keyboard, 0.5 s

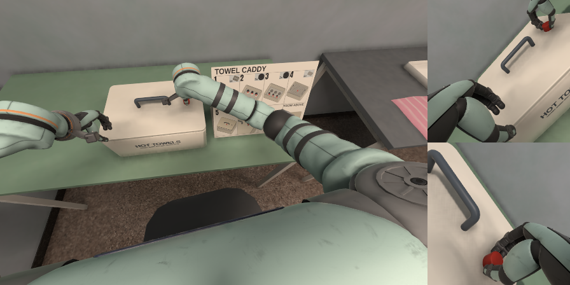R -105 456 433, 2 100 6, -32 -5 95, 17, tips 13 24 104, 17 53 105, 4 54 106. L -320 398 239, 0 100 -1, 14 -1 -99, 29, tips 13 -19 104, 18 -60 105, 3 -60 105. Base. Camera 1404, 2 88 47, 100 -2 0

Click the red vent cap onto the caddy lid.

R> z4 thumb -2 -22 7 index 1 14 4 middle -1 12 4 L> x1
